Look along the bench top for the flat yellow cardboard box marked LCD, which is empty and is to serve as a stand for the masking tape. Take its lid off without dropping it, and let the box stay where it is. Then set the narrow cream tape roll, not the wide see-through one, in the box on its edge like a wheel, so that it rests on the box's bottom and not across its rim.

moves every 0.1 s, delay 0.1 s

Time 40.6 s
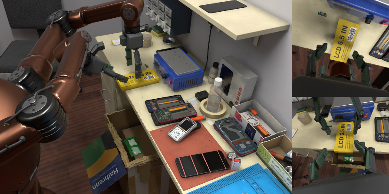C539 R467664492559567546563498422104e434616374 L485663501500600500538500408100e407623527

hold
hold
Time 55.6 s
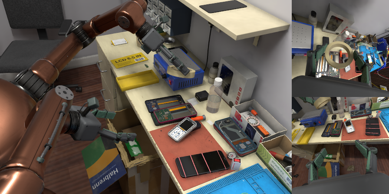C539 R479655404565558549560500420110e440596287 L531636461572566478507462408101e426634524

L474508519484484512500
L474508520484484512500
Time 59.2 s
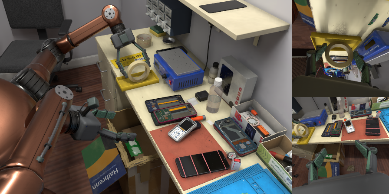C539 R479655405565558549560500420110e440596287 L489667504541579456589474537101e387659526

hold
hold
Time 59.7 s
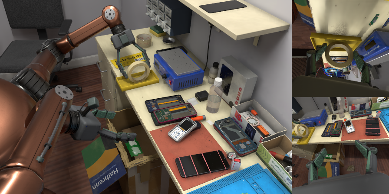C539 R479655405565558549560500420110e439596287 L489668504541579456589474537101e387659526

hold
hold
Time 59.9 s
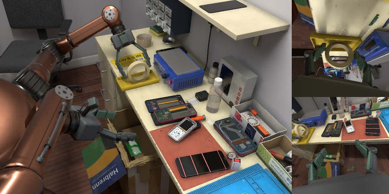C539 R479655405565558549560500420110e439596287 L489668504541579456589474537112e387659526

hold
L499497500
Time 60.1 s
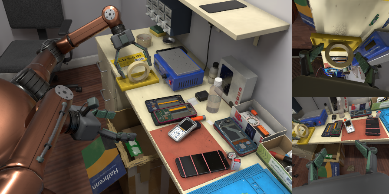C539 R479655405565558549560500420110e439596287 L489668504541579456589474537120e387659526

L495489505
L490478511500500500506
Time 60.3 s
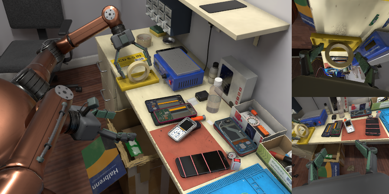C539 R479655405565558549560500420110e439596287 L489668504541579456589474537120e387659526

L483463518
L477450524e489465504
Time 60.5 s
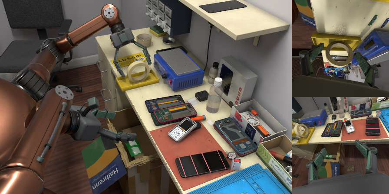C539 R479655405565558549560500420110e440596287 L488665505541579455589474537120e386658526

L474440527e491456505
L474439527
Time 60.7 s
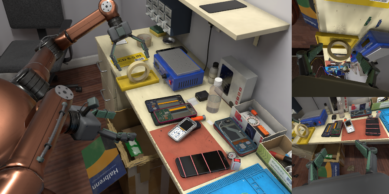C539 R479655405565558549560500420110e440596287 L485659509542579455589474537126e385654527

L481453519
hold
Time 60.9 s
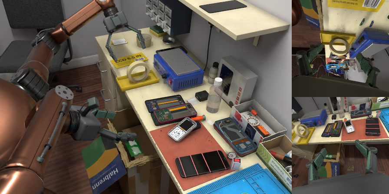C539 R479655404565558549560500420110e439596287 L480649514541579455589474537126e384646527

hold
hold
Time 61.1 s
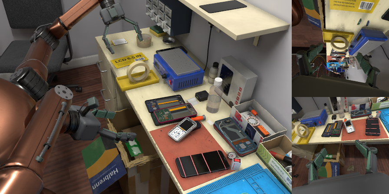C539 R479655404565558549560500420110e439596287 L478643516542579455589474537126e383643528

hold
hold
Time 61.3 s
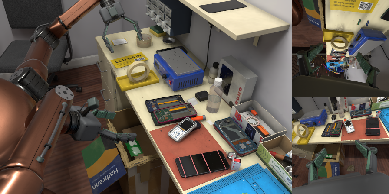C539 R479655404565558549560500420110e439596287 L478642516541579455589474537126e383642528

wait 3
L500500501
hold
hold
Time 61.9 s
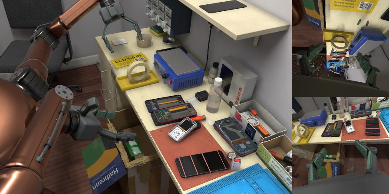C539 R479655404565558549560500420110e439596287 L478642516541579456589474537126e383642528

hold
hold
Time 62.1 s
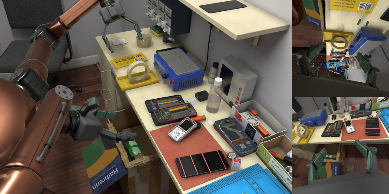C539 R479655405565558549560500420110e439596287 L478642516541579456589474537126e383642528

hold
hold
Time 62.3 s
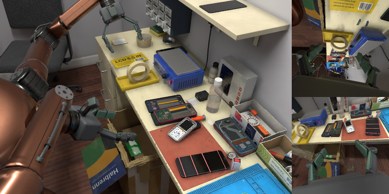C539 R479655405565558549560500420110e439596287 L478642516541579456589474537126e383642528

hold
hold
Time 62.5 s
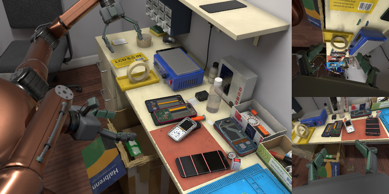C539 R479655405565558549560500420110e439596287 L478642516541579456589474537126e383642528

hold
hold
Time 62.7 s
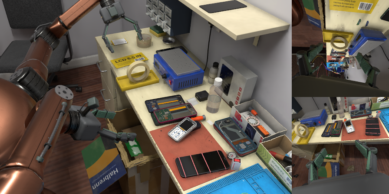C539 R479655405565558549560500420110e439596287 L478642516541579456589474537126e383642528

done
